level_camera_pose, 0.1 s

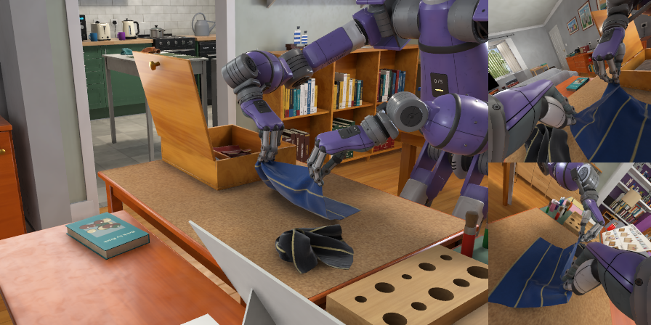R 60 340 1133, 0 100 0, 56 0 -83, 0, tips 14 38 124, 21 48 125, 3 48 125, -13 47 122. L 157 338 989, -32 92 23, 94 29 17, 0, tips 15 -42 125, 23 -50 126, 7 -49 126, -13 -47 121. Base. Camera 1239, 0 30 95, 100 1 0
R515585533500600500556500417000t500500500i500500500m500500500r500500500 L539585497468592523594529517000t500500500i500500500m500500500r500500500 B500500500

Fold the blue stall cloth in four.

R515585533500600500557500418000t505528487i497483492m502493495r500501500 L540585498468592522594528517000t503471486i495518492m498510495
